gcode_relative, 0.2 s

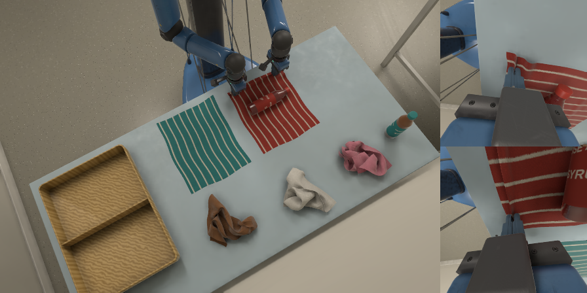R 344 -96 13, 0 0 -100, 100 1 0, 5. L 348 102 13, 0 0 -100, 100 0 0, 2. Base. Camera 934 -429 1318, -29 11 -95, 48 88 -4

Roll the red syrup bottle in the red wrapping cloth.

T1 G91 G1 X2.4 Y0.0 Z0.0 A0.0 B0.0 C0.0 S6.7
T2 G91 G1 X2.0 Y0.0 Z0.0 A0.0 B0.0 C0.0 S0.0
